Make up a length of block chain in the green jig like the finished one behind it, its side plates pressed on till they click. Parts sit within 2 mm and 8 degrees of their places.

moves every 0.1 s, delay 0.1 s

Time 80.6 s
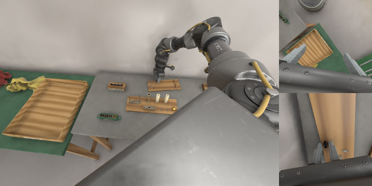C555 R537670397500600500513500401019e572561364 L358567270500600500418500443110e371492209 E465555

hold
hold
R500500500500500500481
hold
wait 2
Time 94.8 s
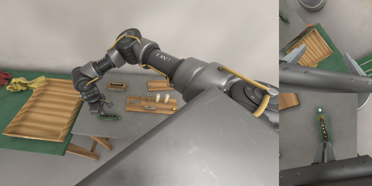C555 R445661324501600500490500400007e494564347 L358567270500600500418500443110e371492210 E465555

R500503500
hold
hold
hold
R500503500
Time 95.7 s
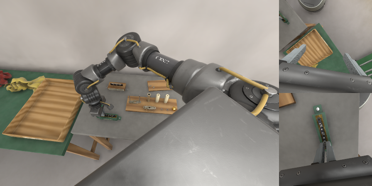C555 R445664324500600500490500401007e494567346 L358567270500600500418500443110e371492210 E465555

R500503500
hold
R501502500
R501503500
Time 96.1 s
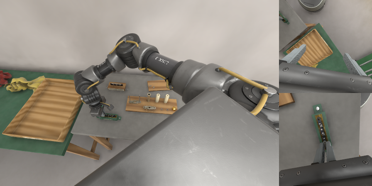C555 R445665324500600500490500401007e494568346 L358567270500600500418500443110e371492210 E465555

R500505500
R500506500
R500508500
R500510500
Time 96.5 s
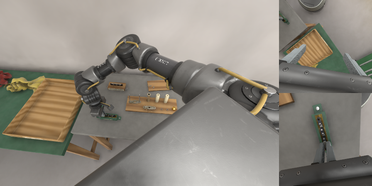C555 R444666324500600500490500401008e493568346 L358567271500600500418500443110e371492210 E465555

R500511500
hold
hold
R500508500
R500505500
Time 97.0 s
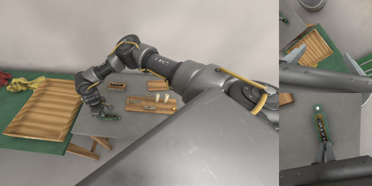C555 R444666324500600501490500401008e493569346 L358567271500600500418500443110e370492210 E465555

R500503500
R500502500
hold
hold
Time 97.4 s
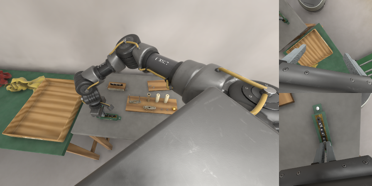C555 R445666324500600500490500401008e493568345 L358567270500600500418500443110e371492210 E465555

R500502500500500500510
R500502500500500500509
hold
hold
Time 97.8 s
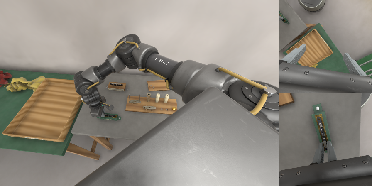C555 R445666324500600500490500401017e493568345 L358567270500600500418500443110e371492210 E465555

R500496500
R501490500
R503484502
R507480505
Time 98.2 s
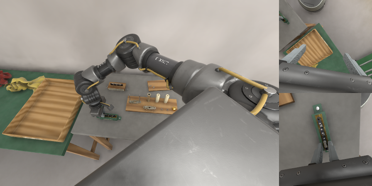C555 R445665324500600500490500401017e494568346 L358567270500600500418500443110e371492210 E465555

R514477511500498500500e512478513
R523474519500497500500e522476519
R532473526500496500500
R537472530500495500500
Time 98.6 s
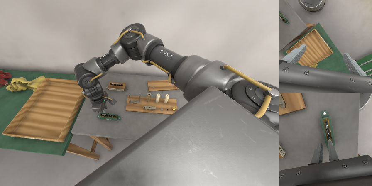C555 R450656328500600500492500400017e500560351 L358567270500600500418500443110e371492210 E465555

R541474532500495499500
R542476534499495499500
R543480534499495500500e550479519
R544485535500495500500
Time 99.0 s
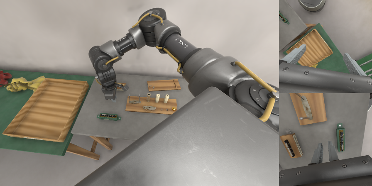C555 R466645341500600500499500400017e517552361 L358567270500600500418500443110e371492209 E465555

R545491536500495500500
R546499536500495499500
R546506537500496499500
R544514536500496500500
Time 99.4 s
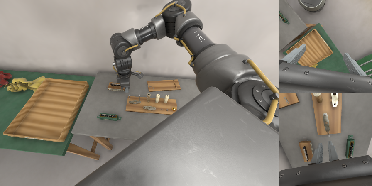C555 R484642356500600500506500400017e538547366 L358568270500600500418500443110e370492210 E465555

R544520535500495500500e542508502
R542524533500495500500e535510499
R541526533501495500500e532511498
R539527532501495500500e527513498
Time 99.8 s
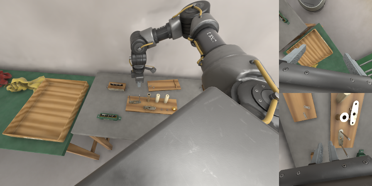C555 R502648370500600499513499401017e555550367 L358567270500600500418500443110e371492209 E465555

R535526528501495500500e521513498
R531525524500495500500e516513498
R523522519500496500500e510511498
R516520514501497500500
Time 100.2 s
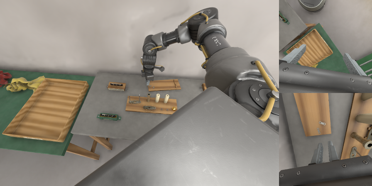C555 R517659381500600500520500402017e565555366 L358567270500600500418500443110e371492209 E465555

R510516508501497500500
R505511503
R501505501
R500502499500500500500
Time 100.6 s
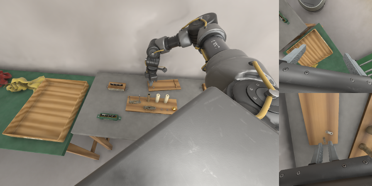C555 R522666386500600500524500403017e566559366 L358567270500600500418500443110e371492209 E465555

hold
hold
hold
R499502502
R499505503500501500500
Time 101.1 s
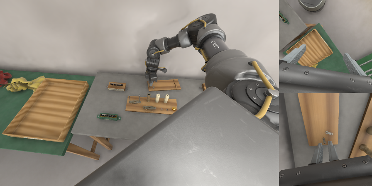C555 R522667385500600500524500403017e566559366 L358567270500600500418500443110e371492210 E465555

R500508503
R500509501500501500500
R500510500
R500509500
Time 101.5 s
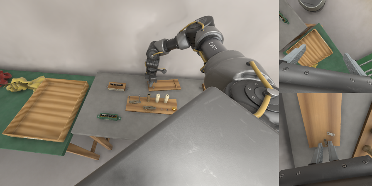C555 R522670386500600500523500403017e565561366 L358567270500600500418500443110e371492209 E465555

R500506500
R500504499
R500503500
R500503500
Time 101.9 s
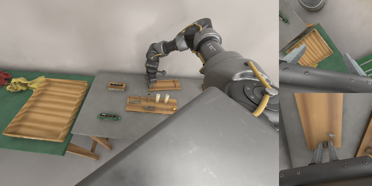C555 R521672386500600500523500403017e564563366 L358567270500600500418500443110e371492209 E465555

hold
hold
R501500500500500500484
hold
hold
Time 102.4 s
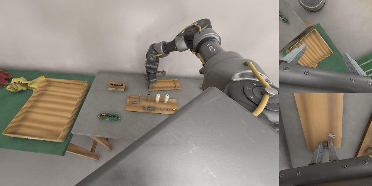C555 R521673386500600500523500403013e564563366 L358567270500600500418500443110e371492210 E465555

hold
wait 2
R500495500
R499489499
R498481498
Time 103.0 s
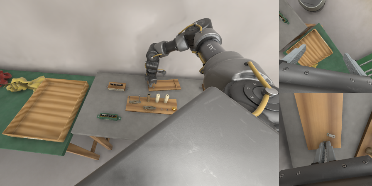C555 R522672386500600500523500403008e564563366 L358567270500600500418500443110e371492209 E465555

R495475495500501500500
R487469489500503500500e499480502
R478466481500504500500
R471466474500504500500
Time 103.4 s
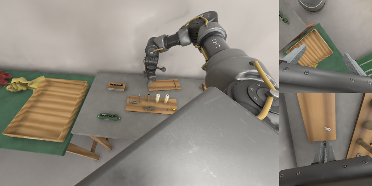C555 R518661383500600500520500402008e565557366 L358567270500600500418500443110e371492209 E465555

R466467469499504499500
R462469466499504499500
R461471466500505500500e471485502
R461473464500505500500e467484501
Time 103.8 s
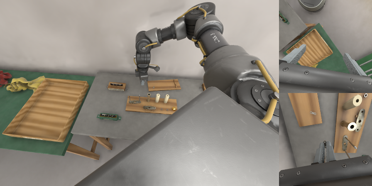C555 R504648371500600500514500401008e559550367 L358567270500600500418500443110e371492210 E465555

R460477463499505500500e461486499
R458487462499504500500
R457497461499504500500
R456504460500505500500
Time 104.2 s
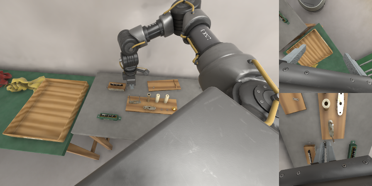C555 R487640356500600500508500400008e543546367 L358568270500600500418500443110e371492210 E465555

R456508461500505500500
R458514462500505500500e448512487
R459519463500504501500
R461524464500504501500
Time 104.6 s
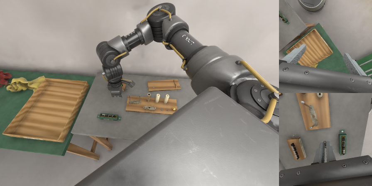C555 R470644340501600500501500400008e522550363 L358568270500600500418500443110e371492209 E465555

R464526467500505500500
R470526472500505500500
R475524477500504501500
R482522483500504501500
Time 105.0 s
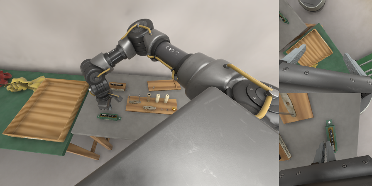C555 R456655327501600500494500400008e505559354 L358568270500600500418500443110e371492210 E465555

R488519489500503501500
R494513495500502500500
R498508498500501500500
R500503500
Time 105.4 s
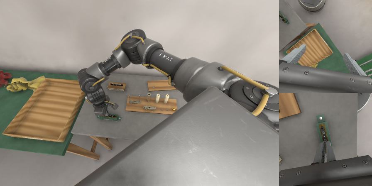C555 R451662323500600500490500400008e498566350 L358567270500600500418500443110e371492210 E465555

hold
hold
R501503500e500500500
R501506500e499502499
R500507500e499502499
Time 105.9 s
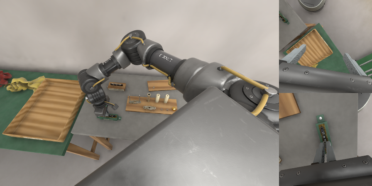C555 R451663323500600500490500400008e498566349 L358567270500600500418500443110e371492210 E465555

R500505500
R500504500
hold
R500502500
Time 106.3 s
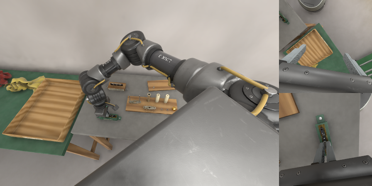C555 R451665323500600500490500400008e498567349 L358567270500600500418500443110e371492210 E465555

R501502500
R501504500
R500505500
R500506500
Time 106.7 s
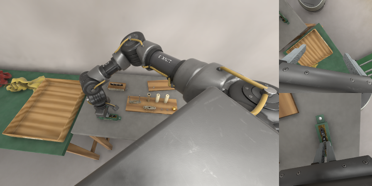C555 R451666323500600500490500400008e498568349 L358567270500600500418500443110e371492210 E465555

R500509500
R500510500
R500511500
hold
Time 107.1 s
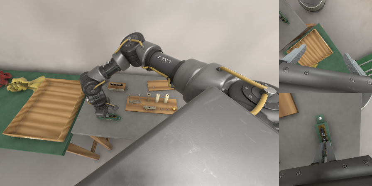C555 R451666324500600501490501400008e497568349 L358567271500600500418500443110e370492210 E465555

hold
R501508500
R501505500
R501503500
R501502500
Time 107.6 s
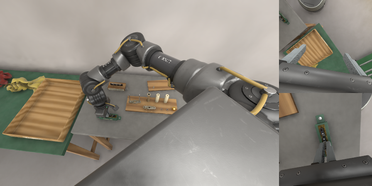C555 R451666323500600500490500400008e498568349 L358567271500600500418500443110e371492210 E465555

hold
hold
R500502500500500500510
R500502500500500500508
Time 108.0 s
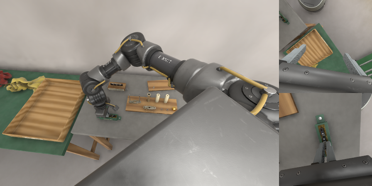C555 R451666323500600500490500400008e498568349 L358567270500600500418500443110e371492210 E465555

hold
hold
R501496500
R501490500
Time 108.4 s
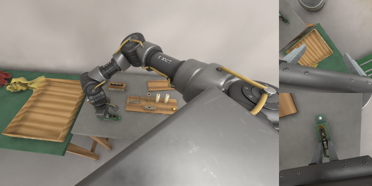C555 R451666323500600500490500400016e498568348 L358567270500600500418500443110e371492209 E465555

R502484502500499500500
R506480504500496500500
R514475511500492500500
R523472517500488500500
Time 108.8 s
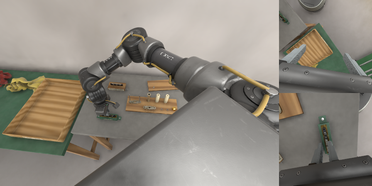C555 R453660324500600500494500400016e499565350 L358567270500600500418500443110e371492210 E465555

R531470524500485500500e532471521
R537470528500483499500e537469521
R541471531500482499500e545470521 Le500501500
R543474532499481500500e549474518
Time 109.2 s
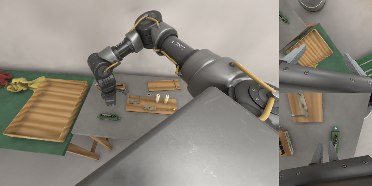C555 R466648334500600501516501401016e512554358 L358568270500600500418500443110e371492210 E465555

R544480534499481500500
R546488535500482499500
R547495536500482499500
R547498536500481500500
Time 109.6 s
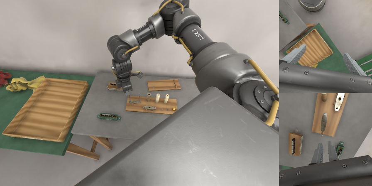C555 R484640348500600500541500409016e533545365 L358567270500600500418500443110e371492210 E465555

R547502536500481500500
R546508535500481500500e548499501
R545517534500481500500
R543524533501481500500
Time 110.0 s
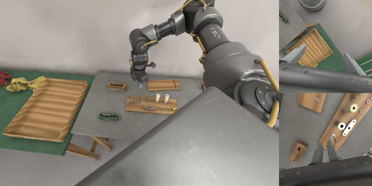C555 R503642363500600499564500423016e554544367 L358567270500600500418500443110e371492209 E465555

R541529531501481499500
R539531531501481500500
R534531527500481500500
R529529523501481500500e517518496
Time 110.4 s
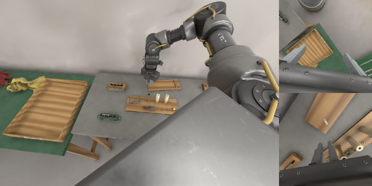C555 R520654375500600500582500442016e568550366 L358568270500600500418500443110e371492209 E465555

R522525517501482500500e511516497
R516522511501485500500
R509517507500489500500
R504511503500493500500
